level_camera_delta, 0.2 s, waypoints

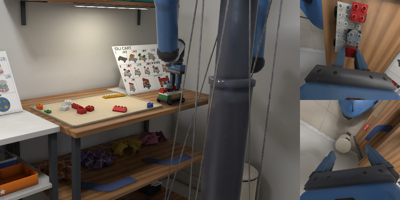R 458 372 1886, 0 100 0, -100 0 -1, 94. L 157 406 1930, 0 100 0, -70 0 71, 30. Base. Camera 487, 1 25 97, 100 -4 0

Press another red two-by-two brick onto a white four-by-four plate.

R500500501 L499501500500500500515
